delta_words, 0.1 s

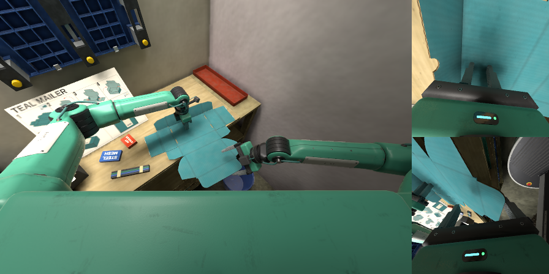R 106 574 239, -66 75 9, 42 47 -78, 100. L -117 631 486, 0 100 0, 47 0 -88, 30. Base. Head 0 57. Camera 658, 0 84 54, 100 0 0

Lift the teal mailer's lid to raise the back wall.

R left 9 up 44 away 17 tipaway 2 tipleft 1 close 1 L down 15 near 1 tipaway 0 B500500500
